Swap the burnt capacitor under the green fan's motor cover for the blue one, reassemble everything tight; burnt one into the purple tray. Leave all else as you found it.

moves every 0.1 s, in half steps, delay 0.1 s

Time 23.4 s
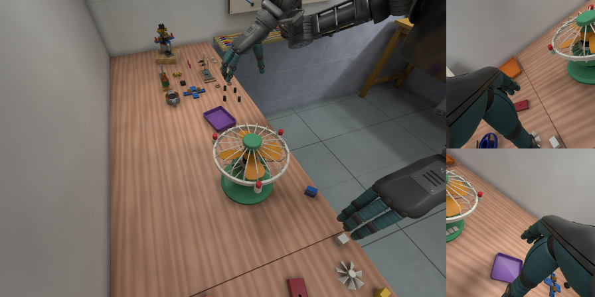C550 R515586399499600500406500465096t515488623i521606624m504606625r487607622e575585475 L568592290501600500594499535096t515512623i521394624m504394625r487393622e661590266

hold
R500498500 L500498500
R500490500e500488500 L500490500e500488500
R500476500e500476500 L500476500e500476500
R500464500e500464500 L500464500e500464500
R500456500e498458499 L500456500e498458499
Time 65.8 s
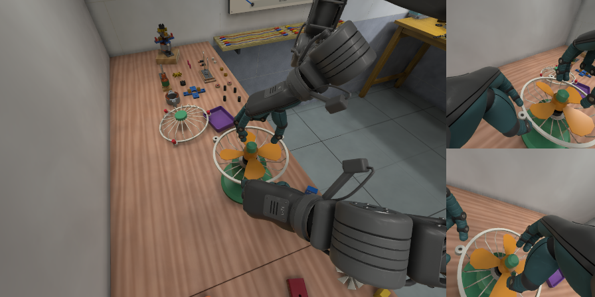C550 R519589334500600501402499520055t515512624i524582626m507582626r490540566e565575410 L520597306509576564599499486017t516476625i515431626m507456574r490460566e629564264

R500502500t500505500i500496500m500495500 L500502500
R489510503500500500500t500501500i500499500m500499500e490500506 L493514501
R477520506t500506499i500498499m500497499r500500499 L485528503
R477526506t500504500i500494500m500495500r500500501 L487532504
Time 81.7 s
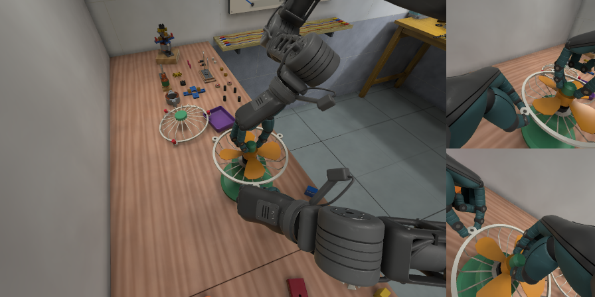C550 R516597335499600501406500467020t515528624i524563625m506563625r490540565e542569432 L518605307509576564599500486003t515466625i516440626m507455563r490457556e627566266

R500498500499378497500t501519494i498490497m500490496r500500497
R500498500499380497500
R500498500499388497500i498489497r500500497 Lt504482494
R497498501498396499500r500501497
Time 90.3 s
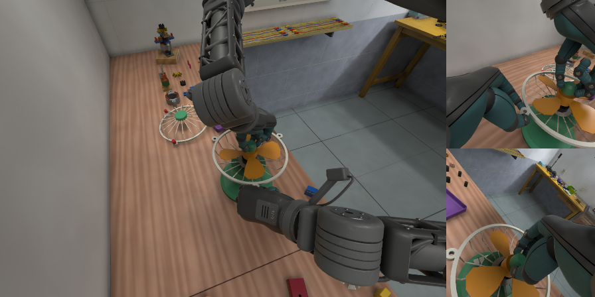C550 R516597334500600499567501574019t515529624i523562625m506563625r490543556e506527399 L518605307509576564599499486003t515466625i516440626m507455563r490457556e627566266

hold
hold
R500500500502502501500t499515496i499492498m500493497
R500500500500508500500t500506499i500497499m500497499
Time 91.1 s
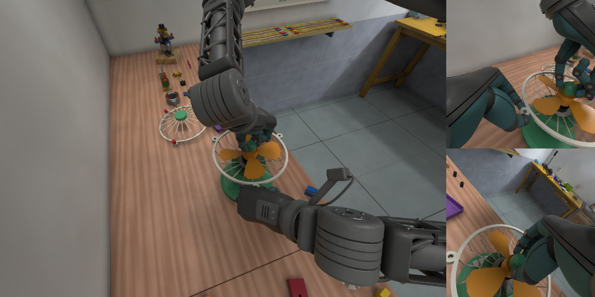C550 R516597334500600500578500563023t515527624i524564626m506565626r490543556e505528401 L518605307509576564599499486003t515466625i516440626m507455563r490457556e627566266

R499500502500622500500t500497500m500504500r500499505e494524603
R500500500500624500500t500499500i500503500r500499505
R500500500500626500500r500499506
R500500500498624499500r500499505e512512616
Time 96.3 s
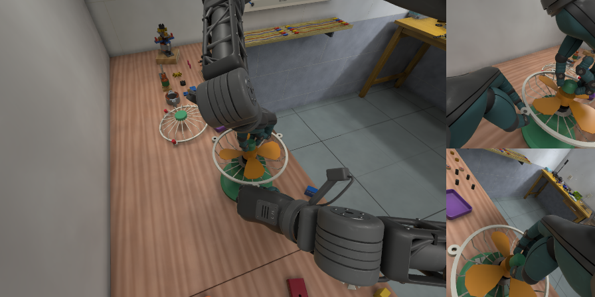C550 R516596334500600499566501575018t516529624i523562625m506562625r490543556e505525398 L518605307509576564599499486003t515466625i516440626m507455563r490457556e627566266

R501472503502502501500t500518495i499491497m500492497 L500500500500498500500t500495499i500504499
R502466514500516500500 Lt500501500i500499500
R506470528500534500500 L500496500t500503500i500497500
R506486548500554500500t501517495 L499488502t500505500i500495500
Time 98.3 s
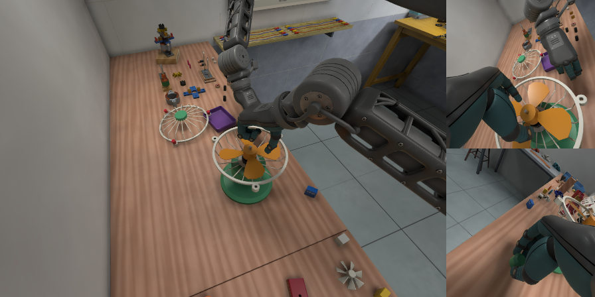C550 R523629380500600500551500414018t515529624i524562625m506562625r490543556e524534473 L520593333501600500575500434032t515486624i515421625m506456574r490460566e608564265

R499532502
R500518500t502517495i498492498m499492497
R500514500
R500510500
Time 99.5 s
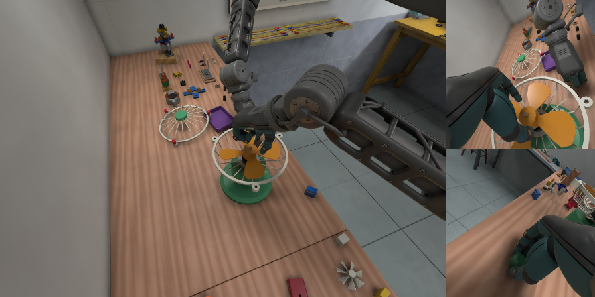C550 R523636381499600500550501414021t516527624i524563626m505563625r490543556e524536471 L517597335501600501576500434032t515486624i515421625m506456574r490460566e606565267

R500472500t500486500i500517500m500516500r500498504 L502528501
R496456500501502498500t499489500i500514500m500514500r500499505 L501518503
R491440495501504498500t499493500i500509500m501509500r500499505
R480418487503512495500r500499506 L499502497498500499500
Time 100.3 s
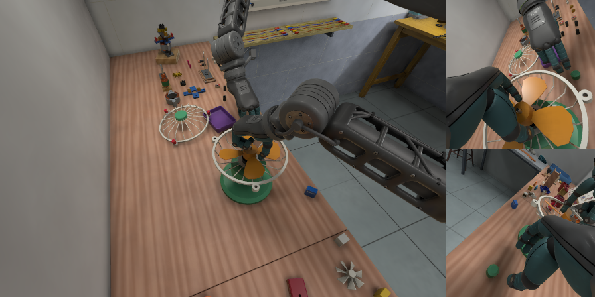C550 R516612377506600503539500408048t515515624i524578626m506578625r490540565e521526475 L517602335501600500575499434032t515486624i515421625m506456574r490460566e607566268

R425414459506542476500
R405446449504552471500
R396476444501558467500
R404500450500554469500e471516451 L500500500
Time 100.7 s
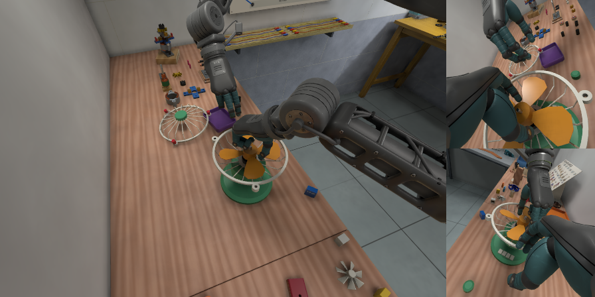C550 R499594367526597501505500400047t515516624i524578626m506578625r490540566e515525469 L517602335501600500576499434032t515486624i515421625m506456574r490460566e607566268

R425508461499544477500
R457508478497526487500
hold
R498502499
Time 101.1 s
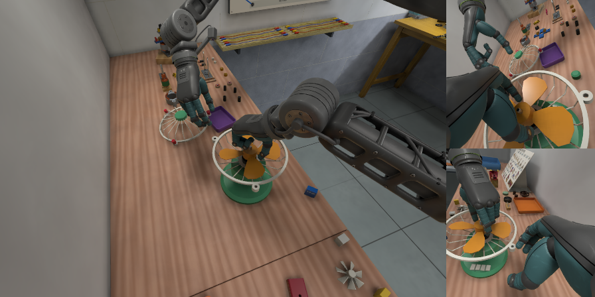C550 R487594360539592492480500402047t515516624i524578626m506578625r490540566e512527463 L517602335501600500576499434032t515486624i515421625m506456574r490460566e607566268

hold
Lt500495500i500505500
hold
Li500505500
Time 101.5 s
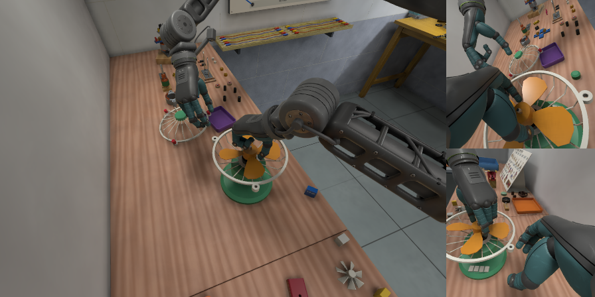C550 R487594360539592491479500402047t515516624i524578626m506578625r490540566e512527463 L517602335501600500576499434029t515484624i515423625m506456574r490460566e607566268

Lt500496500i500505500
Li500505500
Lt500497500i500505500
Lt500496500i500505500
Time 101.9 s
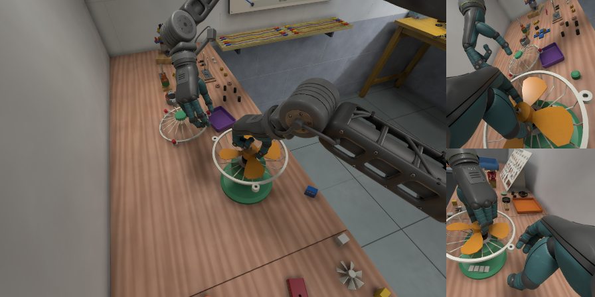C550 R487595360539592491479500402047t515516624i524578626m506578625r490540566e512527463 L517602335501600500576499434022t515479624i516429625m506456574r490460566e607566268

Lt500496500i500505500
Lt500499500i499500500
Lt500496499i500506498m500500499
Lt500490498i501511497m500500497r500500498
Lt501486497i502515496r500500497
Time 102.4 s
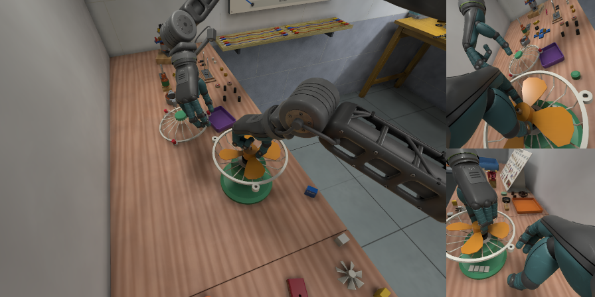C550 R487595360539592491479500402047t515516624i524578626m506578625r490540566e512527463 L517602335501600500576499434019t515477624i515431625m506456574r490460566e607566268

L500498500m500500497
L500486500t501486497i502515497m500500497r500500497
L500472500m500500497r500500497
L499454497m500500497
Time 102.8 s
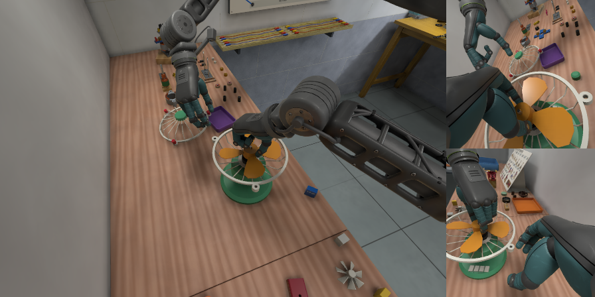C550 R487595360539592492479500402047t515516624i524578626m506578625r490540566e512527463 L517600335501600500576499434018t515476624i515432625m506456570r490460562e607566268

L497444489m500500497r500499497
L488450453500498500500
L481464411500494500500i502515496m500500497r500499497
L475484383500492500500
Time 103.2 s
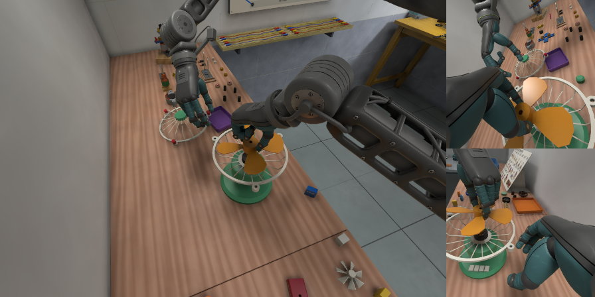C550 R487595360539592492479500402047t515516624i524578626m506578625r490540566e513527463 L515591329501600500576499435018t515476624i515432626m506456566r490459559e604564265

L471500377500492500500m500500497r500499498
L470512376500494500500
L470520376500494500500e518476469
L473538382500492500500m500499499r500499499
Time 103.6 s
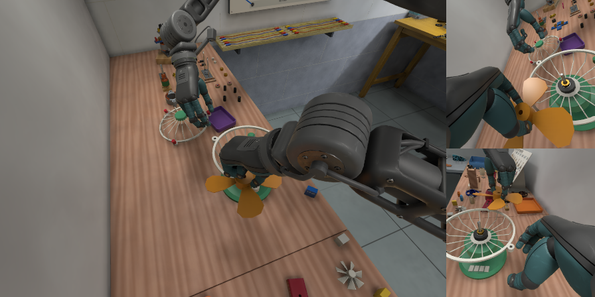C550 R487595360539592491479500402047t515516624i524578626m506578625r490540566e513527463 L510591304501600500579499439018t515476624i515432626m506456563r490458556e608557255

L477560396500492500500
L484590426
L489614456
L495626479
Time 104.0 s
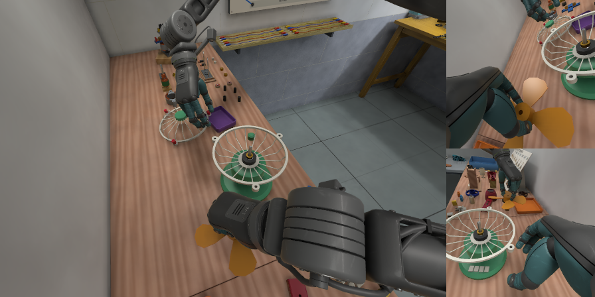C550 R487595359539592491479500402047t515516624i524578626m506578625r490540566e513527463 L506605285501600501582499442018t515476624i515432626m506455563r490457556e611555252

L496622487500498500500
L498600490
L500576496
R500500500 L501548498
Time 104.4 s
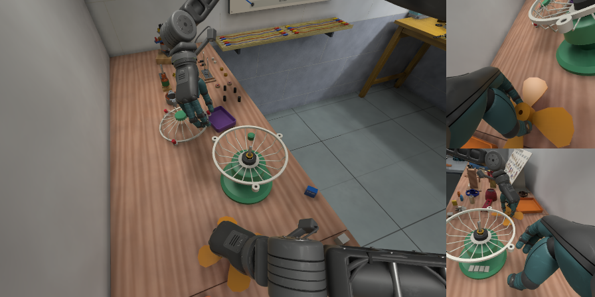C550 R487595360539592492479500402047t515516624i524578626m506578625r490540566e513527463 L505628282501600501582499443018t515476624i515432626m506455563r490457556e610560258

L500530500
L498518499
L499514502
L499508502
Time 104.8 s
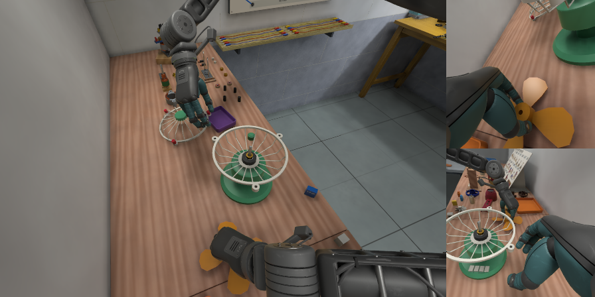C550 R487595360539592491479500402047t515516624i524578626m506578625r490540566e513527463 L506635282501600501582499443018t515476624i515432626m506455563r490457556e609561261

hold
hold
hold
R514498491503518504500 Lt501493499i501507499
R528496481504538509500 Lt501500500i500501500
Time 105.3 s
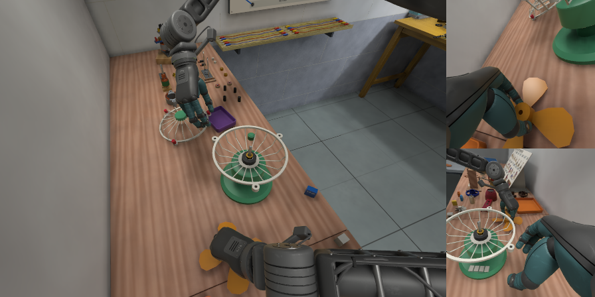C550 R487595360539592491478500402047t515516624i524578626m506578625r490540566e513526464 L505635282501600501582500443018t515476624i515432626m506455563r490457556e608562261

R537494476505546512500 Lt500502500i500498500
R538492475505544512500 Lt500504500i500496500
R539492473505544512500 L500500500t500509500i500490500m500501503r500501502
R541494469506548510500 L500492500i500490500m500501507r500501505
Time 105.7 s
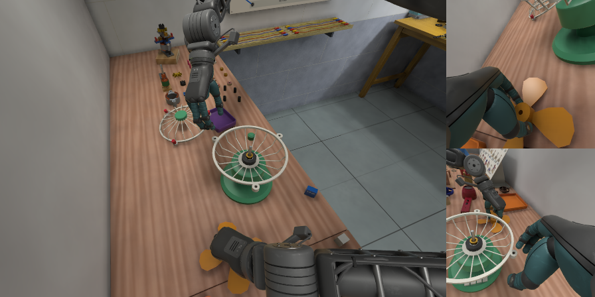C550 R494593354527595485450500414047t515516624i524578626m506578625r490540566e514524468 L505635282501600501582499443023t515480624i515429626m506455563r490457556e608562261

R542494467508554511500 L500482500t500504500i500494500m500501509r500501506
R542492463511560513500 L501470498m500501507r500501505
R546492459514568512500 L502454501501498498500m500500505r500501505
R551492454517572511500 L504436509507494495500r500501504
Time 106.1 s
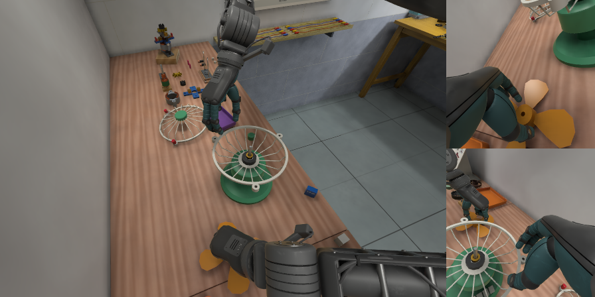C550 R503592348513598483421500439047t515516624i524578626m506578625r490540566e516536460 L506631282501600501582499443032t515485624i515421626m506457572r490459562e610560259

R553494453520574510500e499582367 L515416523519484490500r500501503
R552498452520574508500e507574348 L524400537529476483500
R553508455521574504500e522566340 L531394545538470479500m500500501r500500501
R548520460520566501500 L536398552544468480500
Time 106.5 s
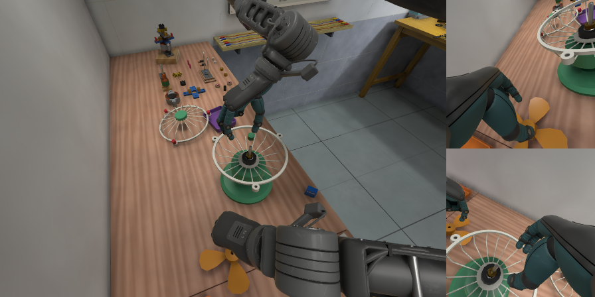C550 R513591339501600491401500487047t515516624i524578626m506578625r490540566e518552432 L509613288509598516589500454032t515485624i515421626m506456574r490460566e614558256

R534542473515546501500 L541418560551464479500
R518554487509524500500 L546446564555460481500
R505538498 L542480562552464486500
L534502547540472492500
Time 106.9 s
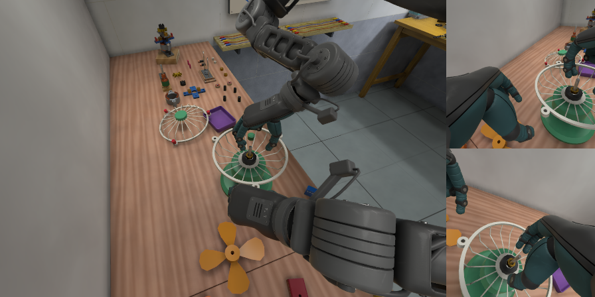C550 R519599334500600499401500516047t515516624i524578626m506578625r490540566e524558419 L518597302512585552598499479032t515485624i515421626m506456574r490460566e625560258

L517506524522484496500
hold
hold
hold
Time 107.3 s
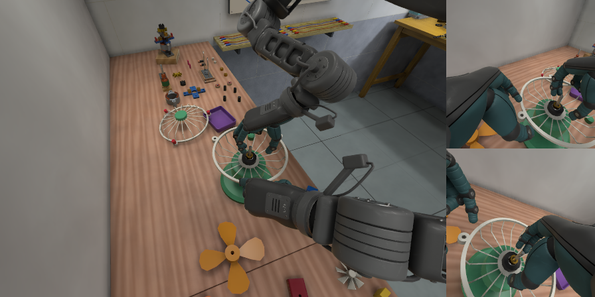C550 R519600334500600499401500516047t515516624i524578626m506578625r490540566e524558419 L520597307508576564599499489032t515485624i515421626m506456574r490460566e630562261

R487512503i500499500 L493516501t500492500i500509500
R477524506 L486530502t500497499i500504499
R478530507 L486536502t500491499i500509499m500500498r500500498
R490528502 L496530500t500496500m499500500r500501500
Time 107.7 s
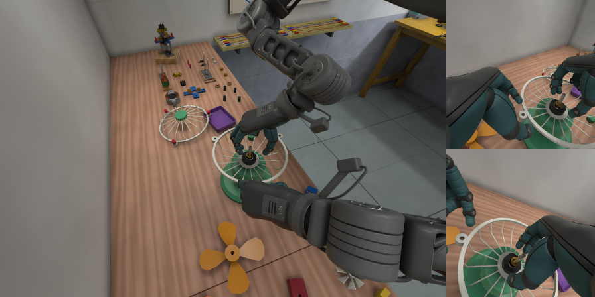C550 R517602334500600499401500515047t515516624i524578626m506578625r490540566e524558420 L519600307508576564599499489024t515481624i515426626m506456574r490460566e628563262

R501530498e501500498 L503520499t500498500r500500501
R501528498 Lt500498500m500500501r500500501
R500516500 Li500502500
R500506500 Lt500493499i500507499m500500498r500500498
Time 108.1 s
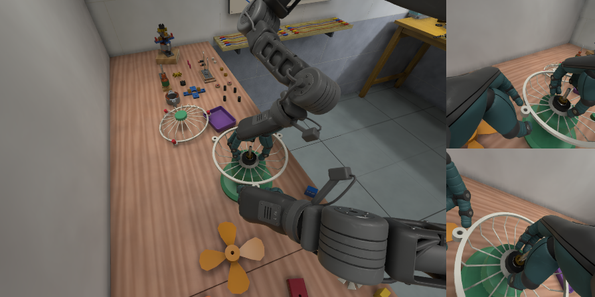C550 R516608335500600499401500515047t515516624i524577626m506578625r490540566e525558421 L519605307508576564599499489019t515477624i515431625m506457574r490460566e628564263

Lt499500500i500501500m500499500r500500499
Lt500495499i500505499m500500499r500500499
Lt500499501i500502501m500500501r500500501
Lt500498501m500500501
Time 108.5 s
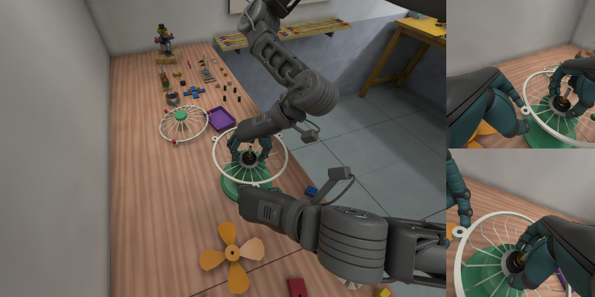C550 R515608335499600499401499515047t515516624i524577626m506578625r490540566e525558421 L519605307508576564599499489012t515473623i516435625m506456573r490460565e628564263

L499500502t500498501i500502501
Ri500500499 L500500504t500496500i500505500
L499500506t500495500i500506500
L500500504t499495500i500506500
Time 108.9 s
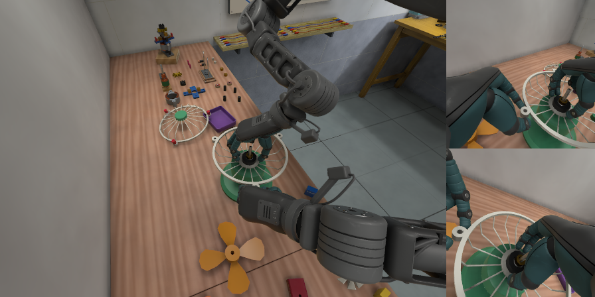C550 R515609335499600499401499515047t515516624i524577625m506578625r490540566e525558421 L518605307508576564599499489009t515471624i516437626m506456574r490460566e627564263

Lt500496500i500500499
Ri500500501 Lt500495499i501507498
Lt501489496i502513495m500500497r500500497
Rt500505500i500496501m500495500 Lt502484494i503519493
Ri500495500 Lm500500497r500500497
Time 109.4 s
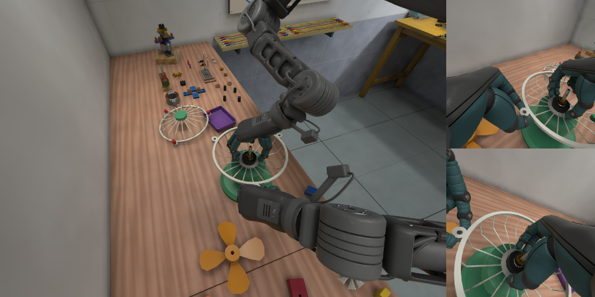C550 R515609335499600499401500515047t515516624i524577626m506578625r490540566e525558421 L518605308508577564599499489004t515468624i516441625m506456573r490460564e627564263

Rt500505500i500494500m500495500 Lt502485495i503515495m500500497r500500497
Rt500504500i500494500m500495500 Lt501491497i501509497m500500497
R499502502501498498500t500504500i500494500m500495500 Lt501493498i501507498m500500497r500500497
R499500502501494498500t500499500i500494500m500499500 Li501508498m500500497r500499497
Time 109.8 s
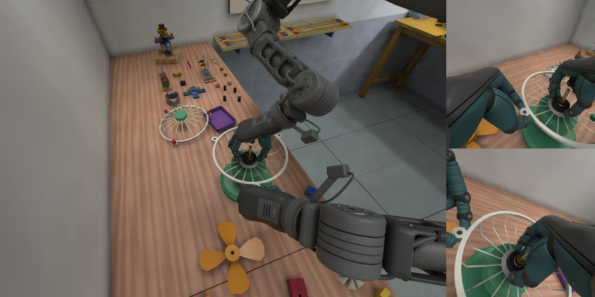C550 R516609335500600499401500515036t515521625i524571626m506572626r490540566e525558421 L518605308508577564599499489004t515468624i516442625m506456569r490460561e627564263

R502500501500490500500t500507499i499496499m500497499 Lm500500497
R502502501500476500500t501519495i499492497m500492497r500500498 Lm500500497r500499498
R502502501500458500500t502529491i498487496m499487495r500500497
R500500500500426500500t501522494i499489497m499490496 Lt502492498m500499498r500499498
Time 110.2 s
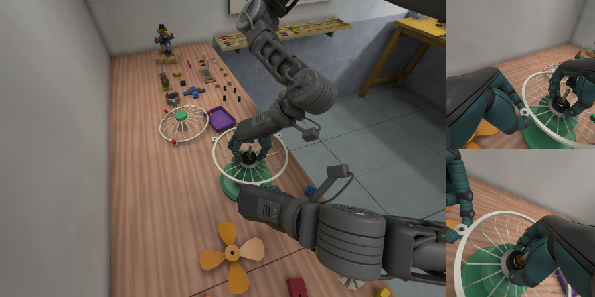C550 R516609335500600499400500503033t516523624i524570625m506571625r490541565e522557425 L518605308508576564599499489005t515468624i516442626m506456566r490459558e627564263

R498500499500398500500t501522494i498487497m500489496r500500497e450440575
R499500502500384500500t501524493i498486497m500487496r500500497
R500500500500380500500t502528491i498485496m500486495e450418571
R502500501498380499500t502531490i498484495m500485495r500500497 Lt501491498m500500499r500499500
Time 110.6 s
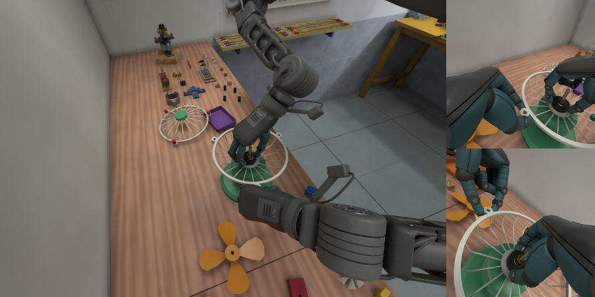C550 R516609334499600500422500437032t516523624i524569625m506570625r490541561e512543440 L518605308508576564599499489005t515468624i516442626m506455564r490458556e627564263

R502500501499384497500 Li501507498
R500500500499402497500r500501497e451412499
R500500500499422497500
R502500501501434498500
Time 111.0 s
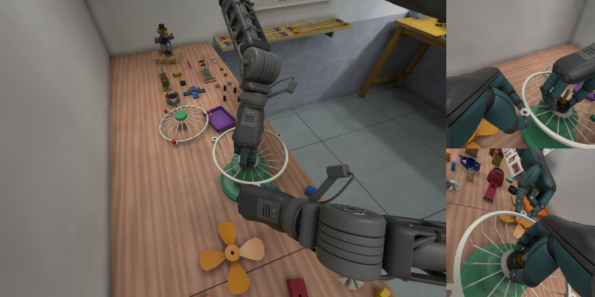C550 R516608334500600500487500401031t515523624i524569625m507570625r490541558e503526441 L518605308508576564599499489005t515468624i516442626m506455564r490457556e627564263

R502500501500440500500r500501499e462414447
R499500502500446500500
R497500501500450500500e484454458
R497500501500452500500e500508487
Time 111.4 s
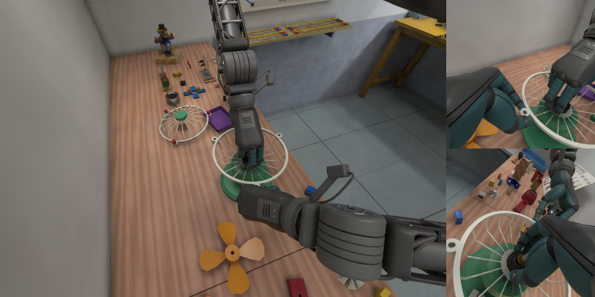C550 R516608334499600499528500404031t514523624i524569625m507570625r490542557e497511431 L518605308508577564599499489005t515468624i516442626m506455564r490457556e627564263

R500500500500452500500e512548506
R500500500501444498500e520570506
R500500500501426498500e520570483
R500500500500408500500
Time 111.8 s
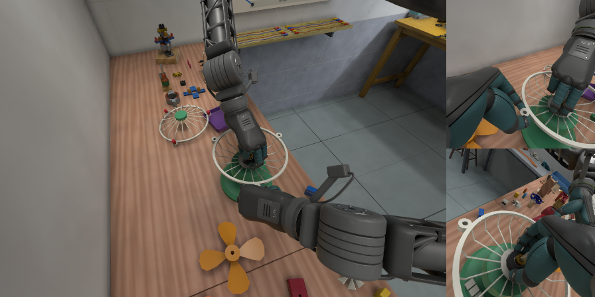C550 R516609334499600500556500417031t515523624i524569625m507570625r490542557e499519432 L518605308508577564599499489005t515468624i516442626m506455564r490457556e627564263

R500500500500394500500
R500500500500386500500e505508399
R500500500500380500500
R500500500500380500500e513492387
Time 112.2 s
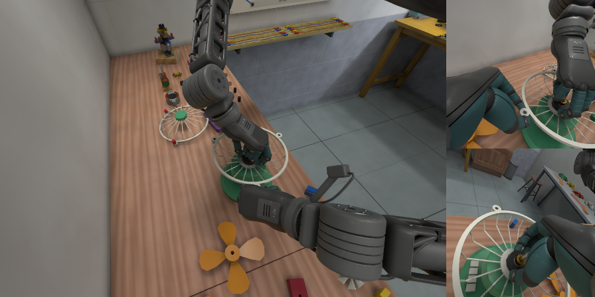C550 R516609334500600499596500474031t515523624i524569625m507570625r490542557e501526418 L518605308508577564599499489005t515468624i516442626m506455564r490457556e627564263

R500500500502380501500
R500500500502384501500e522484405
R500500500502422501500
R500500500502466501500
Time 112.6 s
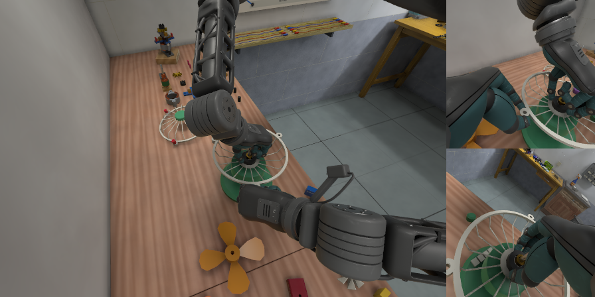C550 R516609334500600499579500561031t515523624i525569625m507570625r490542557e505523395 L518605308508577564599499489005t515468624i516442626m506455564r490457556e627564263

hold
Lt503491497i501508497
Lt503491498
Re505520507
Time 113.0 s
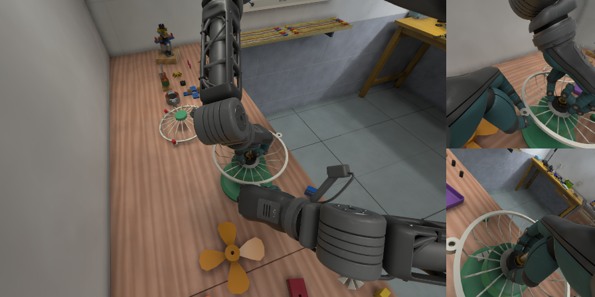C550 R516609334500600499575500566031t515523624i525569625m507570625r490542557e506523394 L518605308508576564599499489005t516468624i516442626m506455564r490457556e627564263

Re512542515 Lt502491498i501507498
Re518556521
R501500498t504531489r500501499e523558516
Re527558514
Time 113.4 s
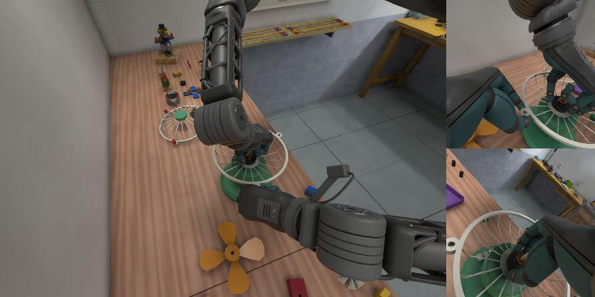C550 R516609334500600499575500566031t515523624i525569625m507570625r490542557e509533398 L518605308508576564599499489005t516468624i516441626m507455564r490457556e627564263

Re531556509 Li501508497
Re535554507 Lt502489497i502510497
Re537550503 Lt502490497i501508497m500500499
Re538548500 Lt502491498i501507498
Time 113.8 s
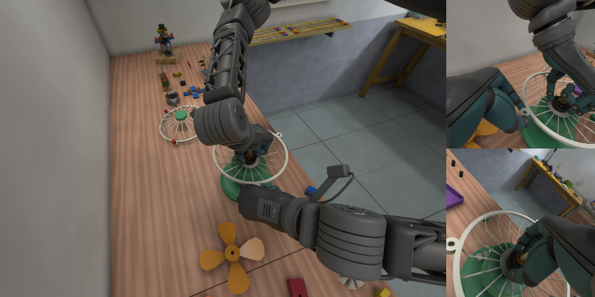C550 R516609334500600500576500566031t516523624i525569625m507570625r490543556e516544399 L518605308508577564599499489005t516468624i516442626m507455564r490457556e627564263

Re535540498
hold
Lm500500501
hold
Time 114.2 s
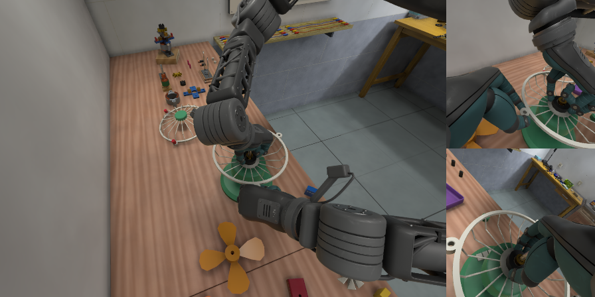C550 R516609334500600500576500565031t516523624i525569625m507570625r490543556e520549399 L518605308508576564599499489005t516468625i516441626m507455563r490457556e627564263

Rt502530490 Lt502491497i501509497
Lt502492498i501508498
Rt501523493i498487497m499489496
R500500500500502500500t500508498i499496499m500496499
R499500502500506500500t500499500i500501500m500501500e495496506 Lt502490497i502509497
R499498502500524500500t500497500i500503500m500503500e487490516 Lt502491497i501507497m500500499
R498496504500548500500t500496500i500505500m500505500e477486531
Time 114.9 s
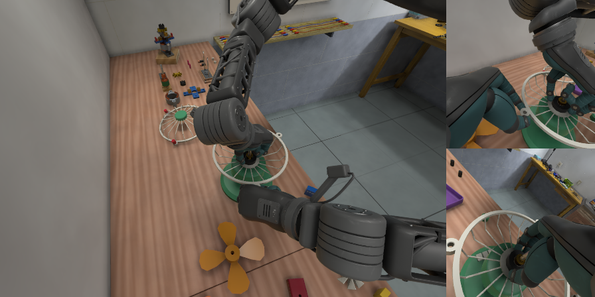C550 R516609335500600500578500563035t516521624i525571625m506571625r490543556e519548401 L519605308508577564599499489005t516468624i516442626m507455564r490457556e627564263

R498496504500578500500t500494500i499507500m500507500r500498504e464480556
R500500504502604501500t499496500i499505500m500504500r500499505e474494581 Lt501492498i501508498m500500501
R501500503500616500500t499498500i499502500r500499506
R504502502499620497500m500499500r500499506
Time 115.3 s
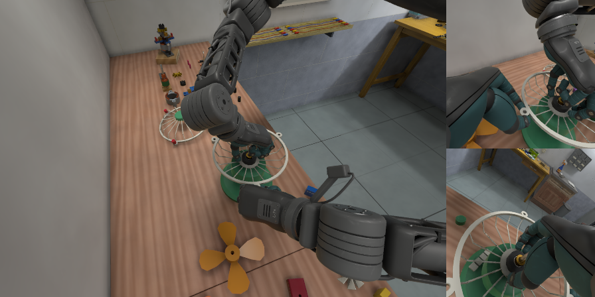C550 R515608335499600500598501519046t516516624i524577625m506577625r490542559e514546410 L518605308508576564599499489005t516468624i516441625m507455563r490457556e627564263

R503502504500620500500t500501500i500499500r500499505e537544607
R501502503500620500500t500501500r500499504
R501502503500620500500
R499500502499620502500
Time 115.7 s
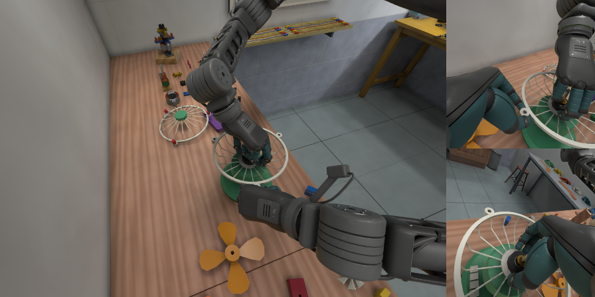C550 R516608335500600501572501431045t515517624i524577625m506576625r490541565e522555436 L518605308508576564599499489005t515468624i516441626m507455564r490457556e627564263

R499500502499616502500
R503500499499614502500e571538550
R503502499499614502500
R503500499499614502500 Lt502490497i501509497
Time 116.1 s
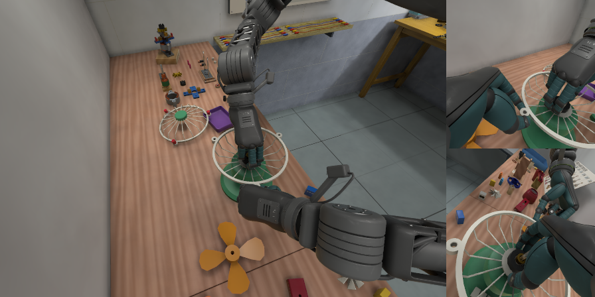C550 R516608336500600502509502400044t515517624i524576625m506576625r490541566e531560446 L518605308508576564599499489005t515468624i516441626m507455564r490457556e627564263

R500500500501614503500 Lt502491498i501508498
R500500500501618503500
R500500500503620504500
R500500500503620504500e594538405 Lt502492498
